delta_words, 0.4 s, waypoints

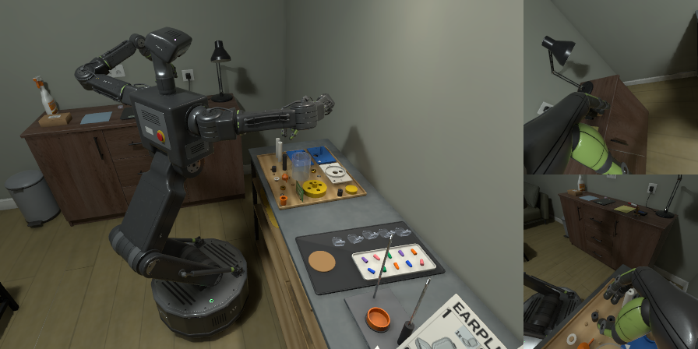R 106 610 1260, -43 85 -30, -56 1 83, 30, tips 15 24 124, 23 69 126, 6 69 125, -10 40 66, -22 39 60. L -527 435 1640, 0 100 -1, -66 0 -75, 96, tips 15 12 123, 21 -106 124, 4 -106 125, -13 -107 122, -28 -104 102. Base. Camera 815, -1 55 84, 100 3 0

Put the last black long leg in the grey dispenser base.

R right 2 up 1 near 10 tipaway 1t500500500i500500500m500500500r500500500l500500500 L right 2 up 6 near 11 tipaway 1 B508513518
